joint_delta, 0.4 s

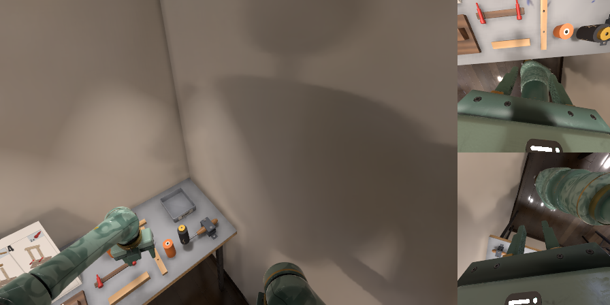R joints -9 15 -38 119 51 -127 16, 214 -120 1153, 1 0 -100, -94 34 -1, 33. L joints 29 25 -51 63 65 -84 -112, 424 251 1065, 0 1 -100, 28 -96 -1, 61. Torso joints 753. Base. Camera 94 -7 1798, 74 -6 -66, -8 -100 0

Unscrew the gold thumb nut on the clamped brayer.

R498501499502499500500500 L498502500505500499503500 B559532423
